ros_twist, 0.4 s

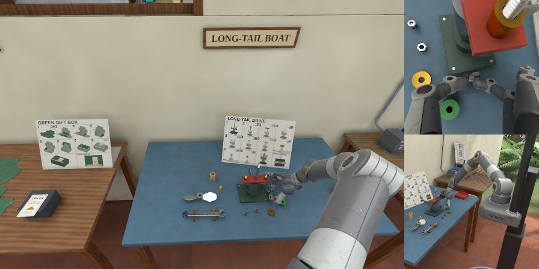R 635 -238 24, 22 43 -88, 96 -24 12, 6, tips 0 -18 158, 30 109 170, 0 12 159, -30 111 168. Base. Camera 26 154 927, 78 -2 -63, -3 -100 0

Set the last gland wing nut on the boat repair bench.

twist: {linear: {x: -0.019, y: -0.084, z: 0.072}, angular: {x: -0.01, y: 0.00, z: -0.40}}
gripper: {position: 0.003}
thumb: {thumb_x: 0.000, thumb_y: 0.000, thumb_z: 0.000}
index: {index_x: 0.000, index_y: 0.005, index_z: -0.002}
middle: {middle_x: 0.000, middle_y: -0.003, middle_z: 0.001}
ring: {ring_x: 0.000, ring_y: 0.005, ring_z: 0.000}
cmd_vel: {linear: {x: 0.000, y: 0.000}, angular: {z: 0.000}}
